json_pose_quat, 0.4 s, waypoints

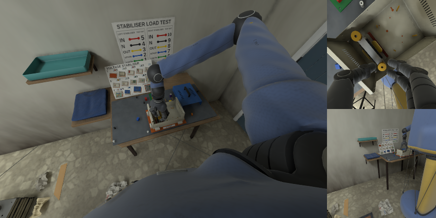R 563 -129 904, -1 0 -100, -67 -74 0, 29, tips 0 -26 176, 15 26 178, -15 26 178. Base. Head -17 53. Camera 128 -28 1583, 58 -18 -80, -30 -96 0
{"arm": {"position": [0.563, -0.129, 0.904], "rotation": [0.001, 0.934, -0.357, -0.003], "gripper": 0.029, "thumb": [0.000, -0.026, 0.176], "index": [0.015, 0.026, 0.178], "middle": [-0.015, 0.026, 0.178]}, "base": [0.000, 0.000, 0.000], "head": [-0.300, 0.919]}

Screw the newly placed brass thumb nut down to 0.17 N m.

{"arm": {"position": [0.561, -0.128, 0.904], "rotation": [-0.002, 1.000, 0.029, -0.002], "thumb": [0.000, -0.027, 0.177], "index": [0.015, 0.025, 0.178]}}
